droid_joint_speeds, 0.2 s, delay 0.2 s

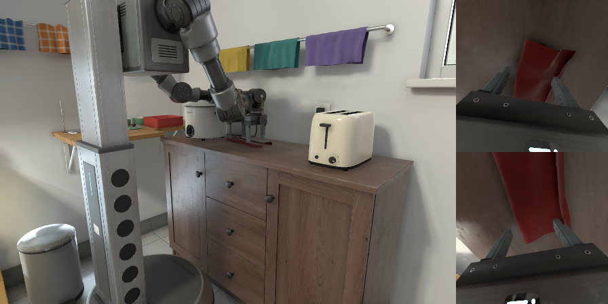R joints 31 -4 -31 72 49 -107 -102, 562 -132 838, 0 0 -100, 99 -14 0, 84. L joints 41 -14 -12 49 -47 -93 147, 587 18 838, 0 0 -100, 99 -14 0, 84. Torso joints 833. Base. Camera -480 -952 1080, 70 68 -23, 70 -72 -1

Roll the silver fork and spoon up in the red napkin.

[-0.02, -0.05, 0.08, -0.09, -0.03, 0.11, -0.03, 0.24, 0.01, 0.03, -0.09, -0.09, 0.07, 0.12, -0.02, 0.23, 0.000, 0.000, 0.000, 0.00]
